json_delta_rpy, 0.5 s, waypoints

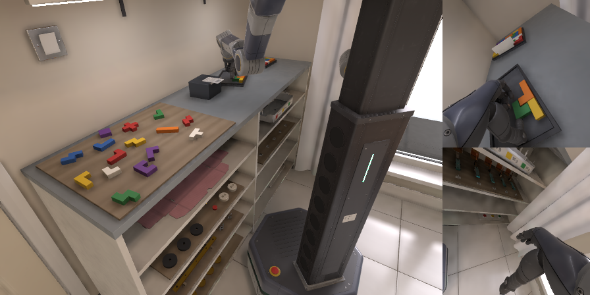R 220 -331 625, -1 0 -100, 100 1 -1, 96, tips 15 -12 123, 21 106 124, 4 106 125, -13 107 122, -28 104 102. L 633 169 895, -2 -1 -100, -90 44 2, 30, tips 16 -16 107, 16 -78 108, 6 -44 74, -10 -40 66, -21 -39 60. Base. Camera -620 503 1327, 81 -16 -56, -22 -98 -4

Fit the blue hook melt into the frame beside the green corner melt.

{"right": {"position": {"x": 0.0, "y": -0.1, "z": -0.1}, "rotation": {"roll": 0.0, "pitch": -0.1, "yaw": 0.0}, "thumb": {"thumb_x": 0.0, "thumb_y": 0.1, "thumb_z": 0.0}}, "left": {"position": {"x": -34.7, "y": 60.5, "z": 67.2}, "rotation": {"roll": 0.1, "pitch": -0.2, "yaw": 6.8}, "thumb": {"thumb_x": 0.0, "thumb_y": 1.0, "thumb_z": 1.0}, "index": {"index_x": -0.4, "index_y": -0.2, "index_z": 0.0}, "middle": {"middle_x": 0.0, "middle_y": 0.1, "middle_z": 0.0}, "ring": {"ring_x": -0.1, "ring_y": -0.2, "ring_z": -0.6}, "little": {"little_x": 0.6, "little_y": -0.2, "little_z": -0.5}}, "base": {"forward": -0.3, "left": 0.0, "turn_left": 0.0}}
